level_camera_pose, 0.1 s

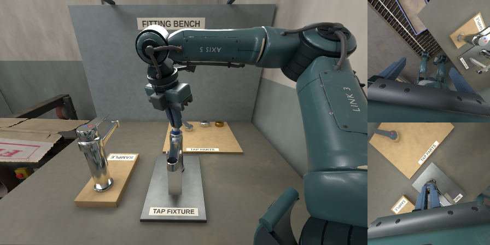R -22 187 390, 18 95 26, 81 1 -58, 8. L -329 34 117, 0 100 0, 81 0 59, 110. Base. Head -36 26. Camera 370, 0 43 90, 100 0 0
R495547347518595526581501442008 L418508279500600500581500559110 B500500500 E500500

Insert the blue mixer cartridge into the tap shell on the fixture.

R495547348518595526581501442048
